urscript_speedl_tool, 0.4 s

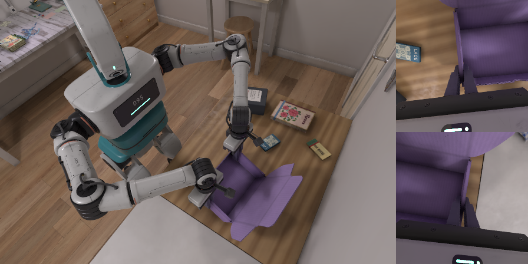R -45 864 302, 0 100 0, -62 0 -78, 9. L 76 862 494, -1 100 1, -62 0 -78, 10. Base. Camera 1728, -8 81 59, 100 10 0

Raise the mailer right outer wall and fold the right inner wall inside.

speedl(in_tool([-0.024, 0.000, 0.050, 0.00, 0.00, 0.01]), a=5) # right
rq_move(239) # right
speedl(in_tool([-0.041, -0.001, 0.059, 0.00, 0.01, 0.00]), a=5) # left
rq_move(241) # left
set_base([0.000, 0.000, 0.000])
